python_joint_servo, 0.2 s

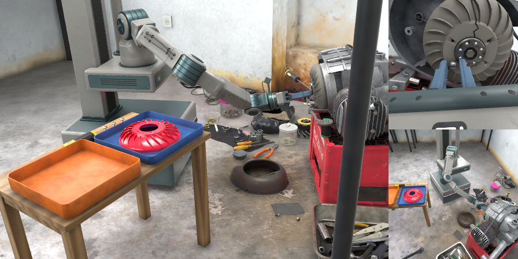R joints 42 105 55 86 127 64 112, 761 13 372, 97 12 20, 2 -90 43, 21. Torso joints 107. Base. Camera 746 -1589 952, -25 87 -42, 97 25 -6
arm.servo_j([0.735, 1.840, 0.963, 1.501, 2.209, 1.120, 1.952])
arm.gripper.move(0.021)
torso.move(0.107)
base.move(0.000, 0.000, 0.000)

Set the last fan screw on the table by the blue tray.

arm.servo_j([0.702, 1.793, 0.907, 1.505, 2.259, 1.164, 1.686])
arm.gripper.move(0.009)
